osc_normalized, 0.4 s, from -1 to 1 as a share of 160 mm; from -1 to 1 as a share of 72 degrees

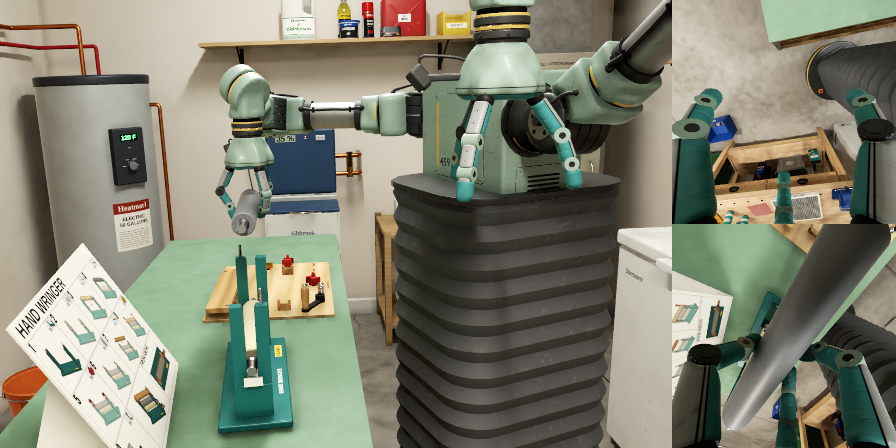R 458 -187 295, 0 -1 -100, -95 30 0, 37, tips 0 -36 147, 15 16 142, -15 16 142. L 317 412 426, 0 0 -100, 0 -100 0, 142, tips 0 82 147, 71 -41 147, -71 -41 147. Base. Camera 747 994 539, -36 -91 -22, -93 37 -3

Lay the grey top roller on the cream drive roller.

[0.154, 0.561, -0.032, -0.001, 0.000, 0.015, 0.69, 0.000, 0.000, 0.000, 0.000, 0.000, 0.000, 0.000, 0.000, 0.000, 0.001, 0.004, -0.002, 0.000, 0.000, 0.000, -1.00, 0.000, 0.000, 0.000, 0.000, 0.000, 0.000, 0.000, 0.000, 0.000, 0.000, 0.000, 0.000]
